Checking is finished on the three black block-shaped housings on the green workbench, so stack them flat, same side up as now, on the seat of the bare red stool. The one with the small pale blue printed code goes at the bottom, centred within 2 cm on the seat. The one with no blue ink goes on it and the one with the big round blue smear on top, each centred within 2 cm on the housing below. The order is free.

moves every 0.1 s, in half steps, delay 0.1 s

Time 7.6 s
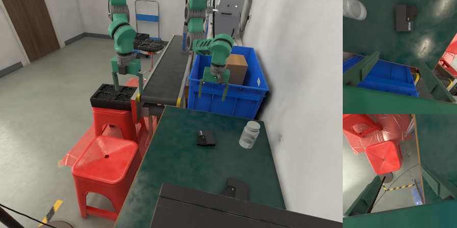C539 R455614430500600500598500479104e433575519 L553626441500600500402500521104e539587532

hold
R491504505500496500500 L494492499
R476510512500492500500 L485478497497502500500
R465516518500474500500 L468458492490506500500
R465516518500450500500 L453438489480512501500
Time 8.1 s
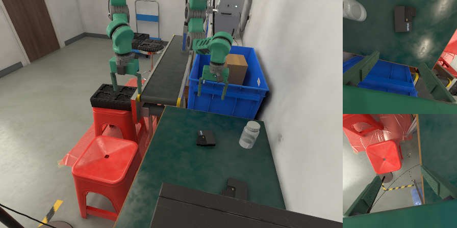C539 R452615432500600500599500483104e432575521 L551624441500600498403501522104e539586532

R471514516500434500500 L442422485470516501500
R474512516500430500500 L439416482467520501500
R473512514500430500500 L436412482467520501500
R474512513500428500500 L435410481466520502500
